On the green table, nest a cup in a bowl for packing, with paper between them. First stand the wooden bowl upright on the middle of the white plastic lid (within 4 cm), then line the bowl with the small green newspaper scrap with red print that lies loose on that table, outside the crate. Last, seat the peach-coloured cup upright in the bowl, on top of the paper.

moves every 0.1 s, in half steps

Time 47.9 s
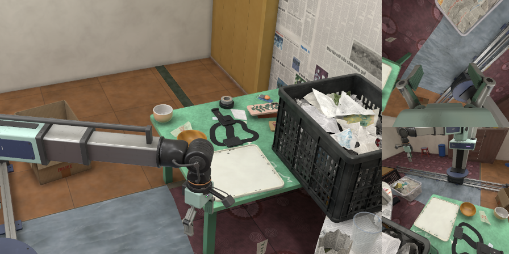C535 R507743490502600492447494416096e482687499

hold
R498502511
R498508527501498498495
R498514556503494495500
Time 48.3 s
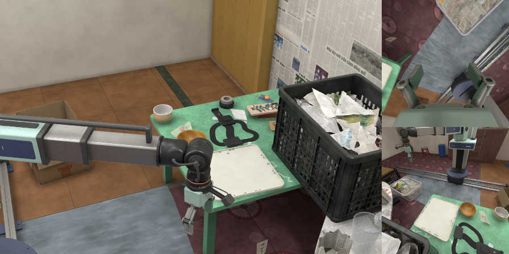C535 R507744492502600492447495415091e481687500

R497522585504490493492
R495528610505488492500
R493532628505486489496
R494534635505484489500
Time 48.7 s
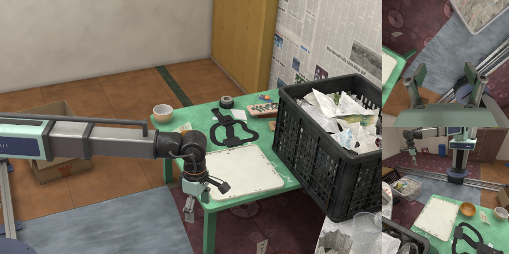C535 R507747507507600495452499412083e478691512

R492536638507484488497
R493536640507484488500
R493536640507484488496
R493536640507484488500
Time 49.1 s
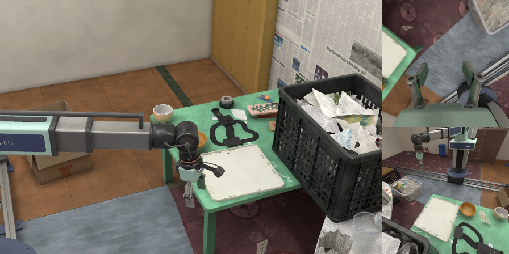C535 R506753529514599499460504408075e473696529

R492536638506484490496
R492536638507486488500
R492534641507486488496
R492536641507484488500
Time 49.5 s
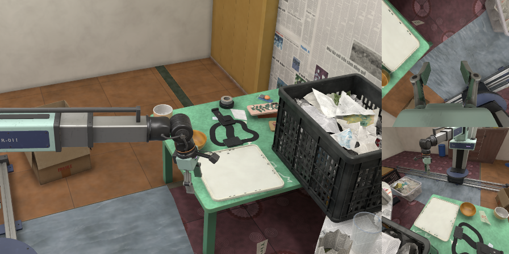C535 R504760554521598504469510405067e468701546

R492536641506484490497
R493536640506484490500
R493536640507484488496
R493536640507484488500
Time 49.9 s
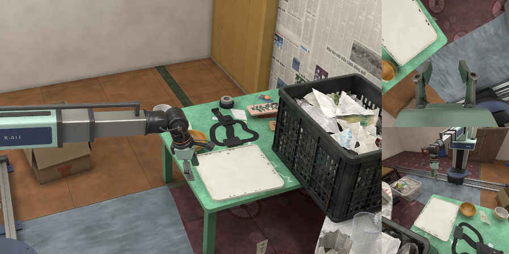C535 R503766577526596509479515403060e465707563

R492534638507484488496
R492534638507484488500
R491536640507484488497
R492534641507484488500
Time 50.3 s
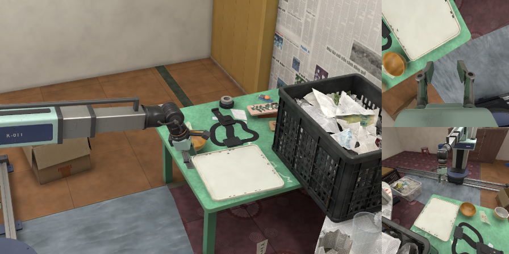C535 R502771599531594515488519403053e462713579

R492536641506484490496
R493536640506486490500
R493536640506486490496
R493534640507484488500
